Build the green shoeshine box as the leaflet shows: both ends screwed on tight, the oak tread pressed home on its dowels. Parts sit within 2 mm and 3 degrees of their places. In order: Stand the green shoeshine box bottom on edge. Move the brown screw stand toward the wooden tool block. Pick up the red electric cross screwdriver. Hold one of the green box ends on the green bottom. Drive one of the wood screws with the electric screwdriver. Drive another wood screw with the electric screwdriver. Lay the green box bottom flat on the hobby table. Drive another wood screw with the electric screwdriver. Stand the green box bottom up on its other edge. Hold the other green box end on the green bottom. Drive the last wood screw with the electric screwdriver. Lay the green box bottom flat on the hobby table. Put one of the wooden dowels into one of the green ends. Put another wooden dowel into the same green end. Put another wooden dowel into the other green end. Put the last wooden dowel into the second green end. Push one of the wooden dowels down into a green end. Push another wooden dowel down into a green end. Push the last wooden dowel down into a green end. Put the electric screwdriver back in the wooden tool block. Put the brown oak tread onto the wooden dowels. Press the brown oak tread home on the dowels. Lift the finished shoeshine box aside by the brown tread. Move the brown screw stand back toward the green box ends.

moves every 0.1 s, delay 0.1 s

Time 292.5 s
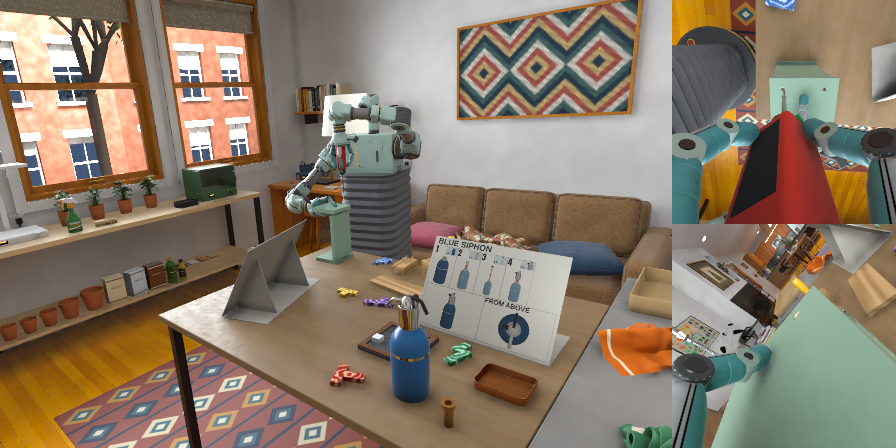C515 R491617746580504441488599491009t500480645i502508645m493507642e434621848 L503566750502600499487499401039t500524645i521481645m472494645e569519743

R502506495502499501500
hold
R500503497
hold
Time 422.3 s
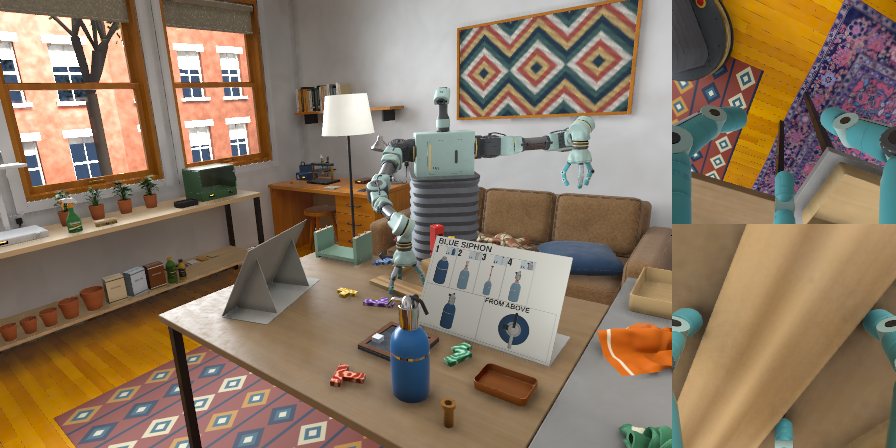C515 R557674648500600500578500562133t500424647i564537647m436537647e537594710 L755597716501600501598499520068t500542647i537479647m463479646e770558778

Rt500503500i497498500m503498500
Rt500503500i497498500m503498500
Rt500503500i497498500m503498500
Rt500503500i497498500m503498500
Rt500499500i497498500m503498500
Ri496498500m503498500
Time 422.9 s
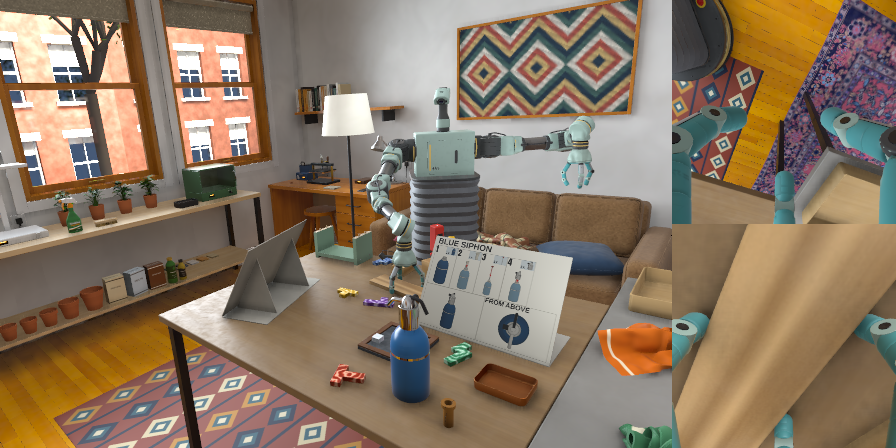C515 R557674648500600500578500562120t500427647i557533647m443533647e537594710 L755597716501600501598499520068t500542647i537479647m463479646e770558778

Rm503498500
Ri496498500m503498500
Ri496498500m504498500
Ri496498500
Ri501500500m504498500
Rm504497500
hold
Rm504497500
Rm504497500
hold
Rm504496500
Rm504496500
Rm504496500
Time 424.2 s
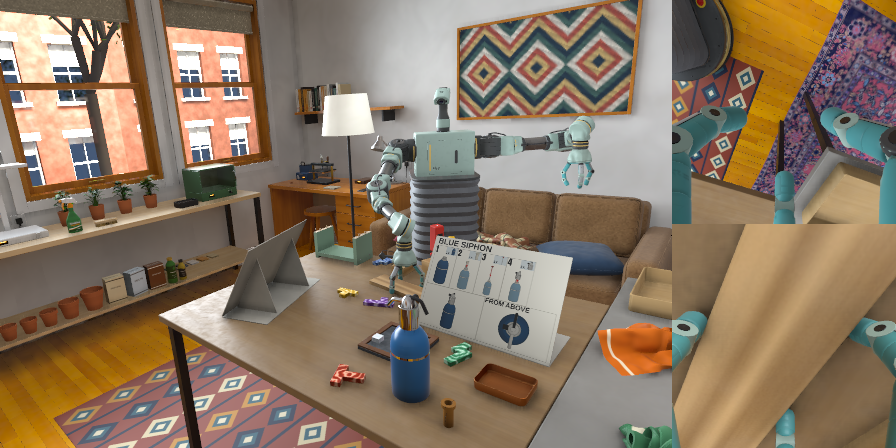C515 R557674648500600500578500562114t500426646i555532647m450530646e537594710 L755597716501600501598499520068t500542647i537479647m463479646e770558778

Rm504496500
Rm504496500
Rt500511501i495497501m505495501
Rt500520501i483490500m516489499
Rt500528501i473484498m526483496
Rt500529500i474482496m527479494
Rt500529500i481482497m519479495
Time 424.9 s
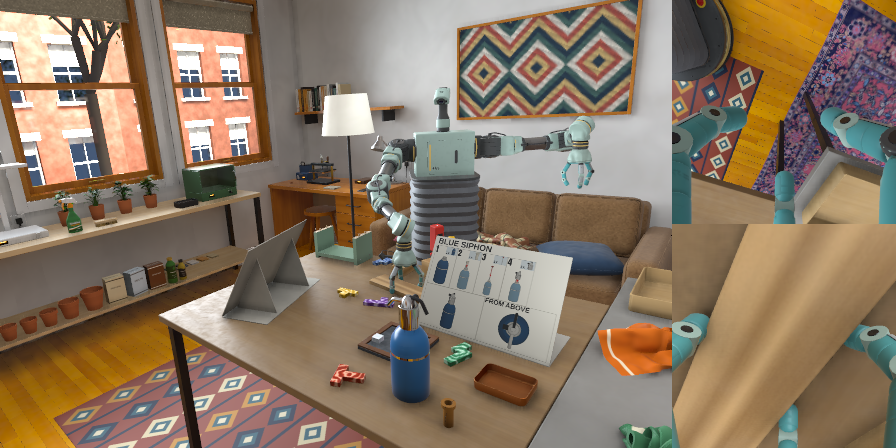C515 R557674648500600500578500562097t500430646i542530647m463530646e537594710 L755597716501600501598499520068t500542647i537479647m463479646e770558778

Rt500528500i491482498m511478496
Ri495481499m508477497
hold
Ri496480499m507476497
hold
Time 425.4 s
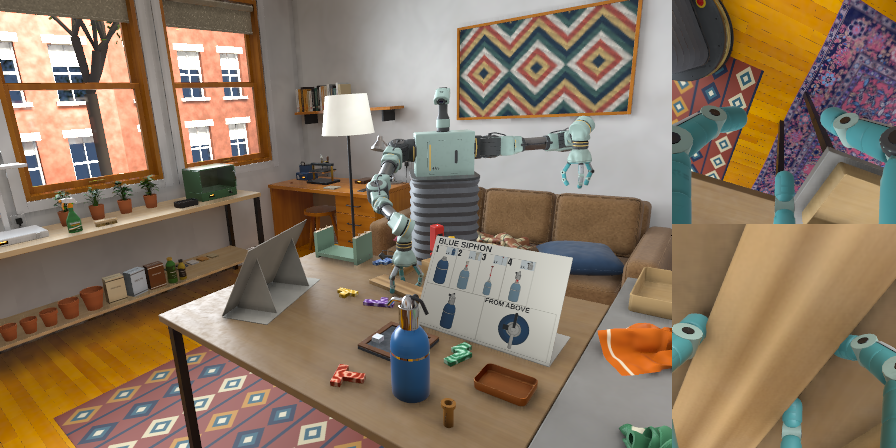C515 R557674648500600500579500562093t500429645i538529647m466528646e537594710 L756597716501600501598499520068t500542647i537479647m463479646e770558778

Ri497480498m505476496
hold
R498503495i499480498m504475496
hold
R498503495i500480499m502475497
Ri486486497m515483496
hold
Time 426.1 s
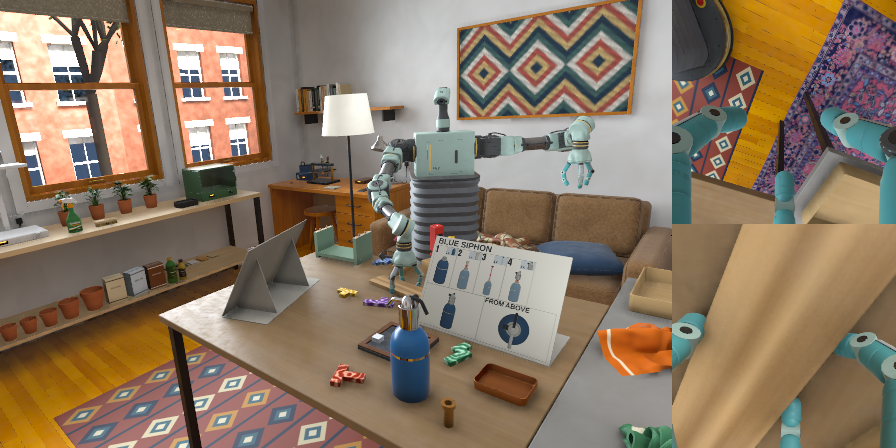C515 R557674648500600501579499562093t500428645i539528647m466528646e538594709 L756597716501600501598499520068t500542647i537479647m463479646e770558778

hold
hold
R500496498i488483498m512480496 L489498496499501500500t500507500i506496500m495496500
R500488498 L477496492499502500500t500515500i513492500m488492500
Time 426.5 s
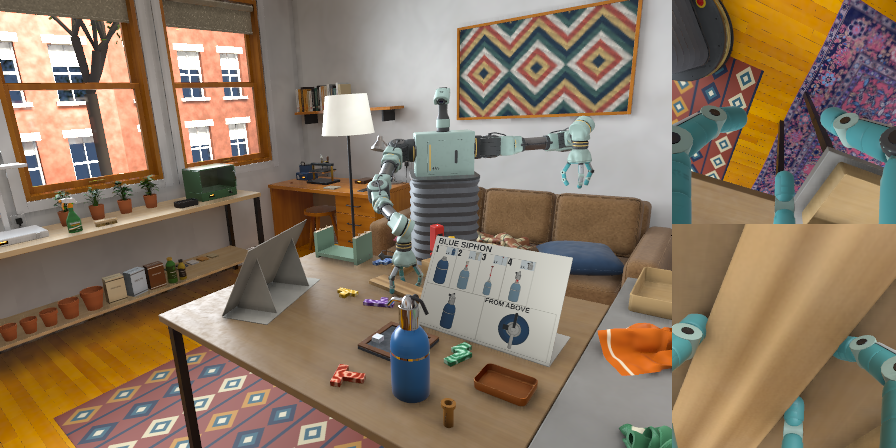C515 R556674647500600500579500562091t500429645i536530647m468530646e538594709 L755597716501600501598499520069t500542647i537479647m463479646e770558778

R499474498 L459492487500503500500t500522500i519489500m481489500
R499462499500499500500i490483497m511480496 L446490484500504500500t500517500m485491500
R501450501500498500500 L438488482500505500500
R503443503500497500500 L435488482500505501500
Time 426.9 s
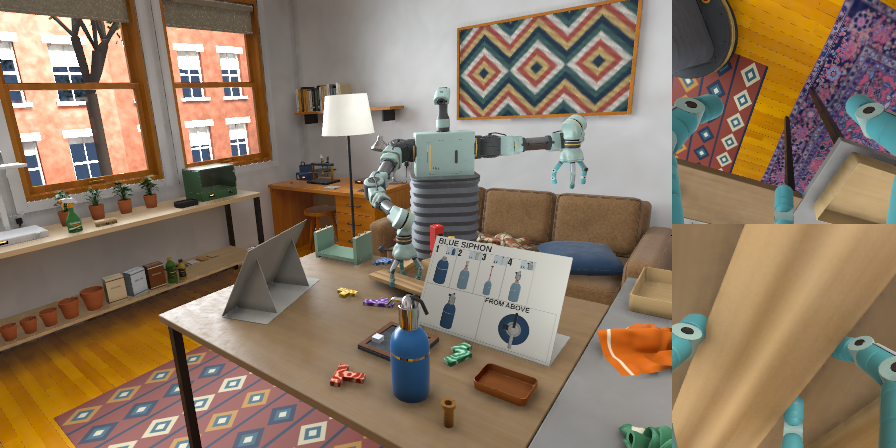C515 R557663648500600500578500563090t500429645i535529647m469529646e532587710 L740594711501600500599499516112t500565647i555468647m445468647e770557767

R504438505500496500500i491482497m510479496 L435488482500505501500
R505436507500496500500 L435488482500505501500
R505435507500495500500 L435488482500505500500
R505435507501495500500 L434488482500505500500e479489445
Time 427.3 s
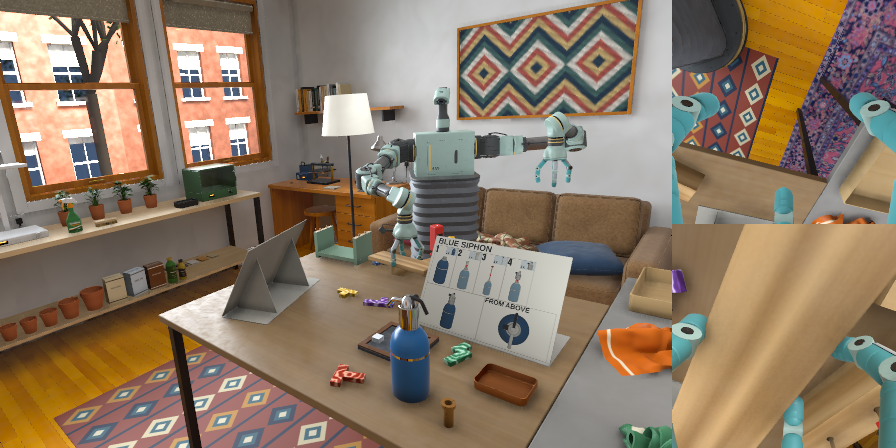C515 R559642650500600499575501566090t500429645i535529647m468529646e525575710 L719590705501600500599499511114t500565647i556468647m444467647e766554747

R505436507501495500500m510478496 L434488482500505501500e474488445
R505437507501496500500 L434488481500505501500e470487446
R506440507500496500500 L435488482500505501500
R506444507500496500500i492481497m509478496 L435488481500505500500
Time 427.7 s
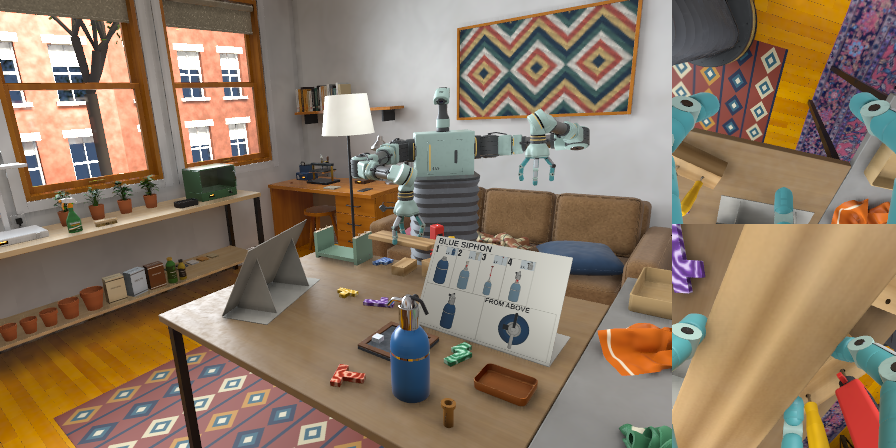C515 R561621653500600500572500570090t500429645i535529647m468529646e522562710 L698586698500600500600500505114t500565647i556468647m444467647e755550725

R506448508500495500500 L435487481500505500500
R507453511501494500500 L434488481500505501500
R514460520501489500500 L434488481500505501500
R521467530501483500500 L434488482500505501500
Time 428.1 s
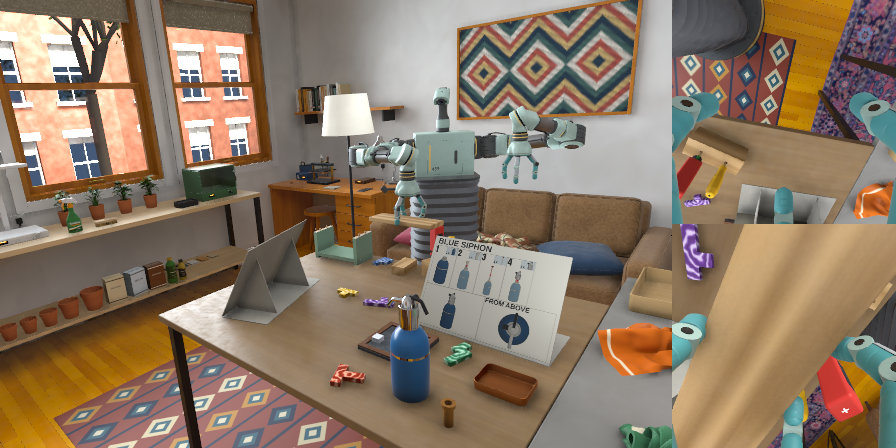C515 R563605657500600500567500575090t500429645i535529647m468529646e520552711 L677582692500600500600500499114t500565647i556468647m444467647e739546707

R527479537500479500500 L434488482499505500500
R529490541500477500500i493481497m508477496 L434488482499505500500
R530497542500477500500 L434488481499505501500
R529499542500477500500 L434488481500505501500
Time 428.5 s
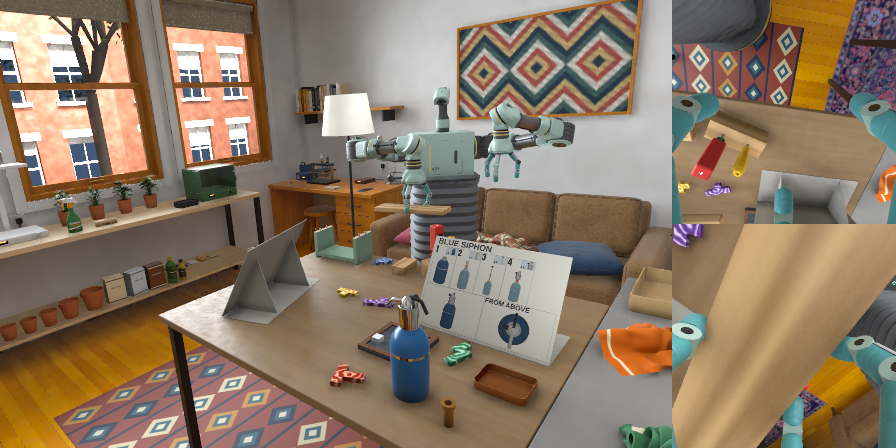C515 R573600671499600500546501589090t500429645i535529647m468529646e518548713 L655577685500600500600500494114t500565647i556468647m444467647e719541695

R530495542500477500500 L435488481500506501500
R529491541501477500500 L436488482500505500500
R525489535501480500500 L445490484499505500500
R519489527501485499500i494481498m507477496 L456493488
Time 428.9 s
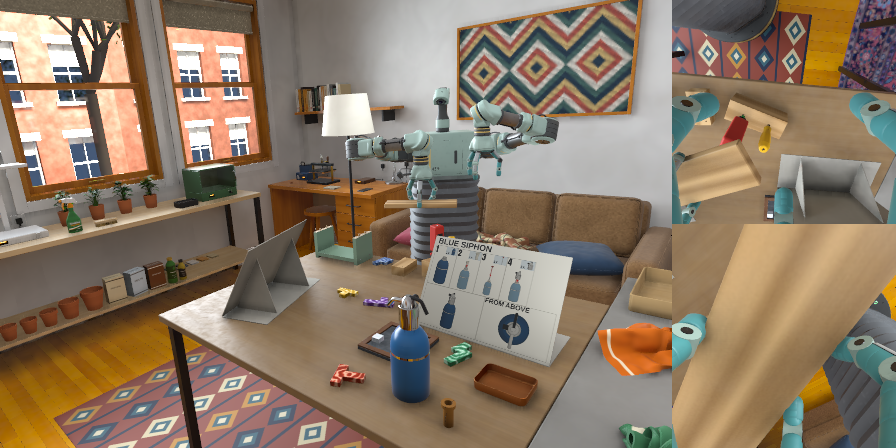C515 R582597685499600499522501598090t500429645i535529647m468529646e519546713 L635573679500600500599500488114t500565647i556468647m444467647e699536689

R511492516500491499500 L473496492
hold
hold
hold
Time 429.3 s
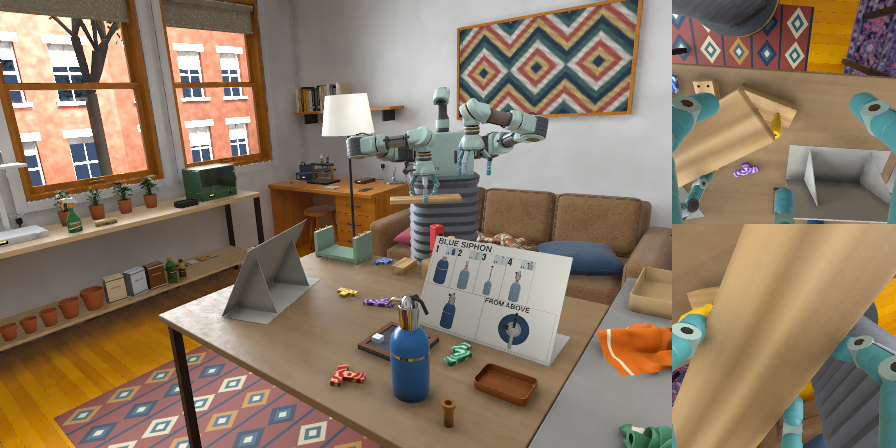C515 R585595689500600499514501599090t500429645i535529647m468529646e519545713 L629572677500600499599500486114t500565647i556468647m444467647e693535688

Ri495481497
hold
hold
R499500499
R499499500t500529502i496481498m506476496
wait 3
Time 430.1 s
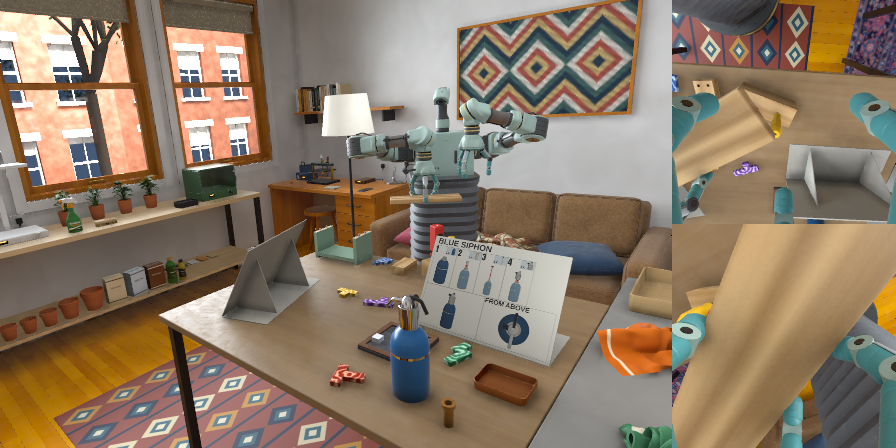C515 R585595689500600500514500599091t500428645i536528647m468528646e519545713 L629572677500600499599500486114t500565647i556468647m444467647e693535688

R499500499
B498495493
B495485479
Ri497481498m505476496 B491474463
B487465449
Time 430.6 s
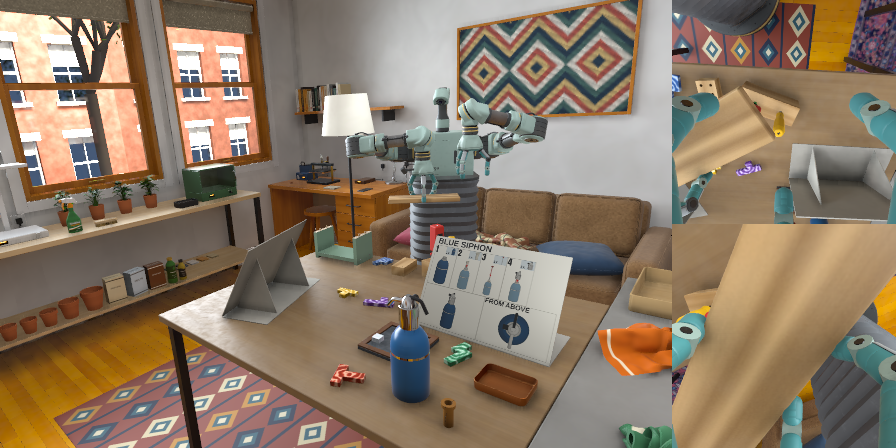C515 R579595693499600500517500598091t500428645i536528647m468528646e510545722 L623572679499600499598501483114t500565647i556468647m444467647e682535687

B484457439
B481453432
B479450428
B477450426
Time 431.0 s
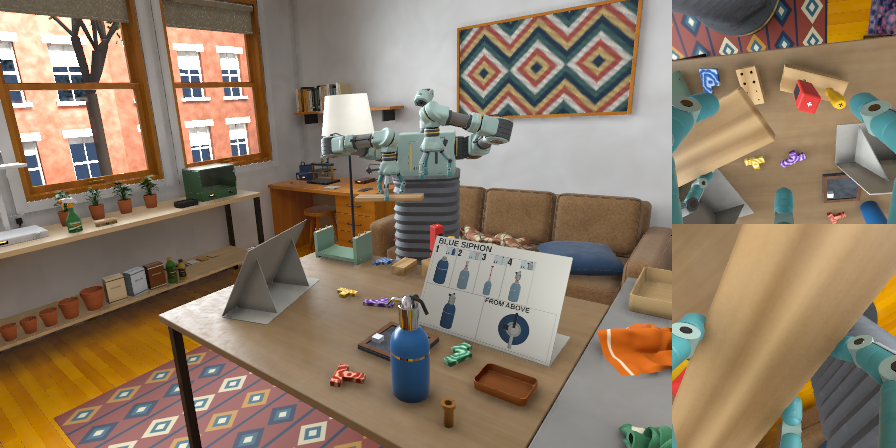C515 R542596712500600500536500593091t500428645i536528647m468528646e481545755 L582572691500600500594500465114t500565647i556468647m444467647e643535688

Ri498481498 B478451428
B480455433
B484461443
B488469455
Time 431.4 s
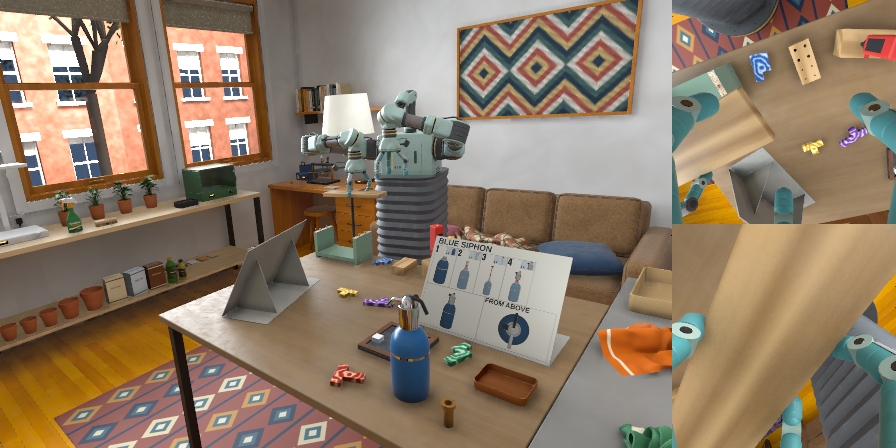C515 R510595743500600499554501584091t500428645i536528647m468528646e460545794 L545572715500600499584499446114t500565647i556468647m444467647e606535697

B492478469
B496489484
Ri499480498m504476496
hold
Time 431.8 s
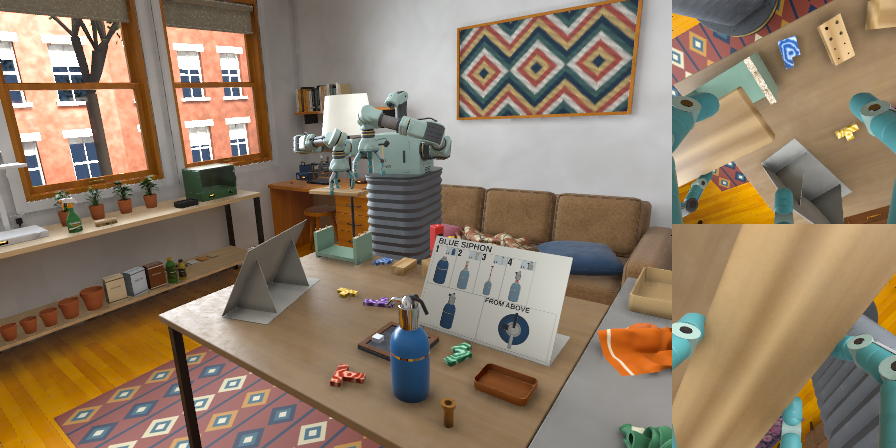C515 R500595756500600499560501580091t500428645i536528647m468528646e455545806 L532572724500600499580499440114t500565647i556468647m444467647e595535701

hold
hold
R497500503500500500500
hold
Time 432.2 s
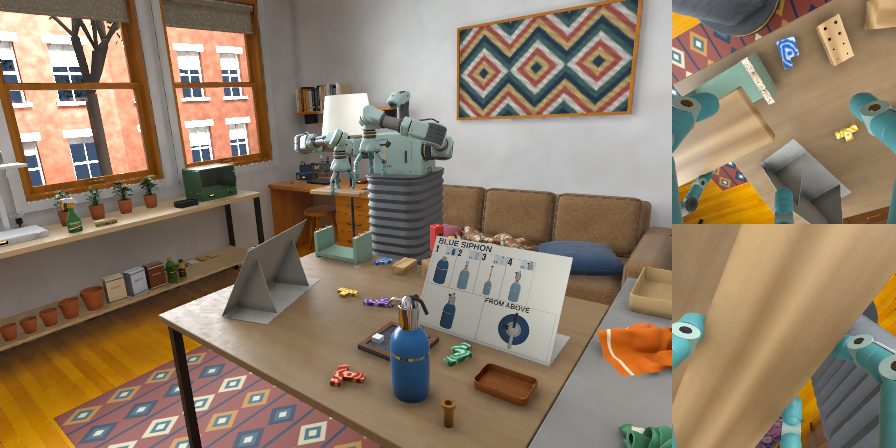C515 R500595754500600500560500580091t500428645i536528647m468528646e455545806 L533572723500600499580500440114t500565647i556468647m444467647e595535701

hold
hold
hold
hold
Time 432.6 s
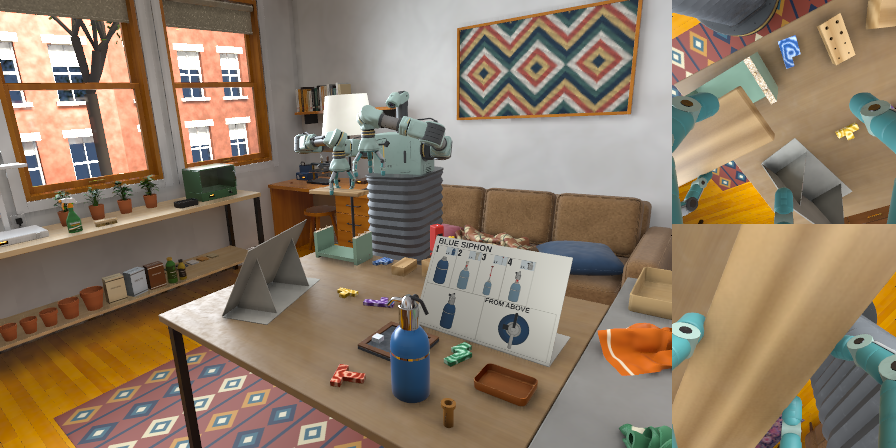C515 R500595755500600500560500580091t500428645i536528647m468528646e455544806 L533572724500600499580500440114t500565647i556468647m444467647e595535701

R500500498
hold
R499500499
L499508498
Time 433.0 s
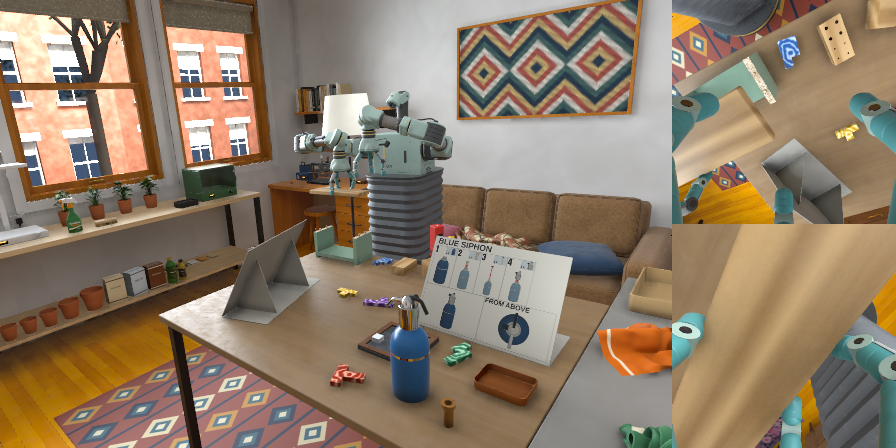C515 R500595755499600500560500580091t500428645i536528647m468528646e455544806 L533572724500600499580500440114t500565647i556468647m444467647e595535701

L499517497
L499532497
L498545497
L499554497500501500500
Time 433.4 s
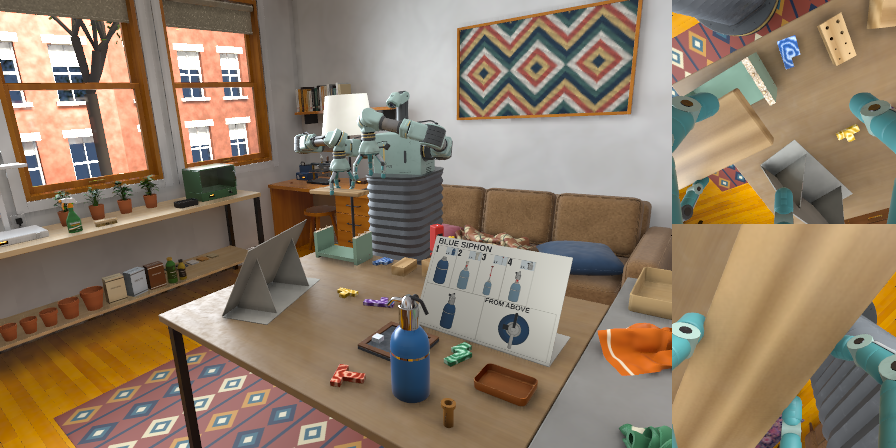C515 R500595755499600500560500580091t500428645i536528647m468528646e455544806 L533578723500600499580500440114t500565647i556468647m444467647e595541700

L498558497
L498558497
L498558497501501500500
L499552498
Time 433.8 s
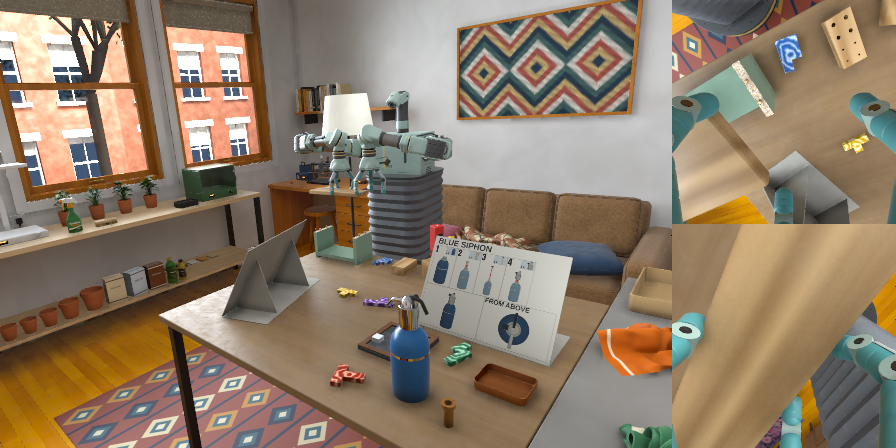C515 R500595755499600500560500580091t500428645i536528647m468528646e455544806 L532596723500600499580500440114t500565647i556468647m444467647e595555698

Ri500480498 L499543498
L499529499
hold
hold
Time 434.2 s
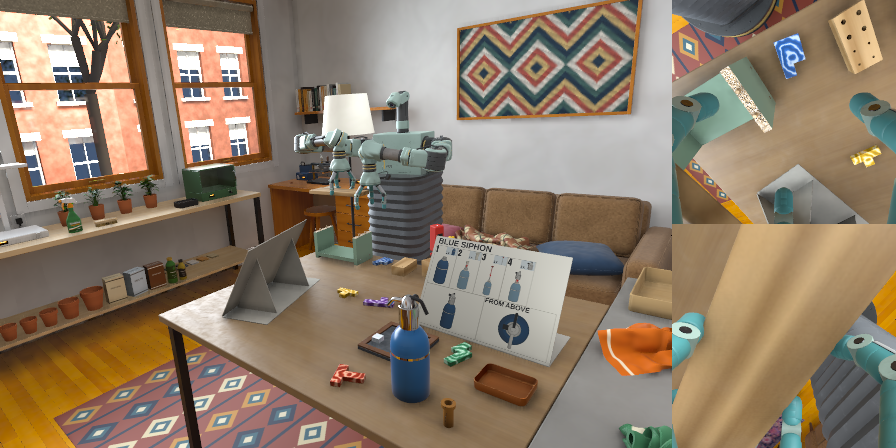C515 R500595755499600500560500580091t500427645i536527647m468528646e455544806 L532609722500600500579500439114t500565647i556468647m444467647e596562698

hold
hold
L499502498
hold
R497503501
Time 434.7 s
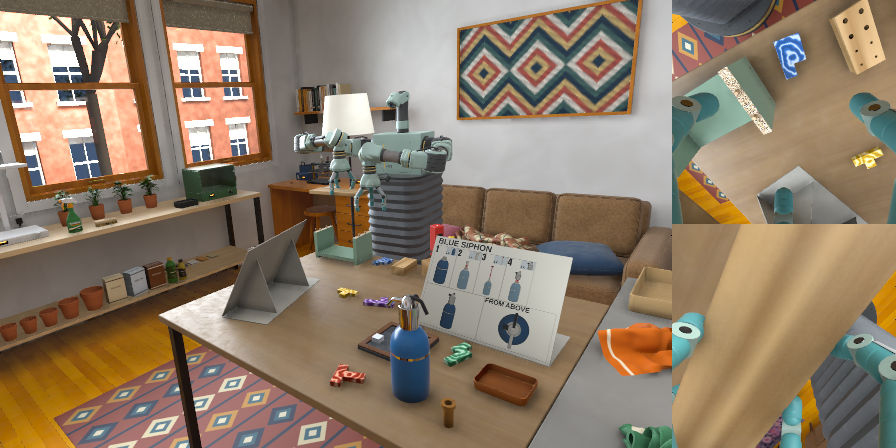C515 R500595755499600500560500580091t500427645i536527647m468528646e455544806 L532610722500600500579500439114t500565647i556468647m444467647e596563698

R493506505500501500500
R489513511
R486520514500502500500
R489533512
